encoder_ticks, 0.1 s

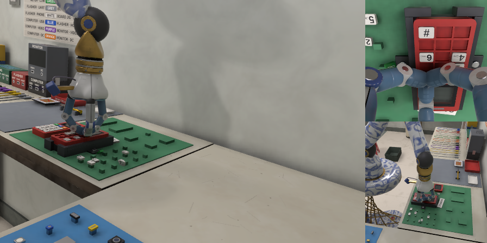R joints -14 32 -48 120 34 43 -110, 413 -170 887, 0 -1 -100, 58 82 -1, 0, tips 0 -6 132, 6 3 132, -5 3 133. Torso joints 520. Base. Camera -83 -678 1122, 86 45 -24, 49 -86 13
1886,2410,1502,3408,2437,2539,795,0,0,-6,132,6,3,132,-5,3,133,520,0,0,2048

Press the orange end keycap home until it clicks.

1884,2396,1490,3410,2423,2549,801,0,0,-6,129,3,1,128,-2,1,128,520,0,0,2048
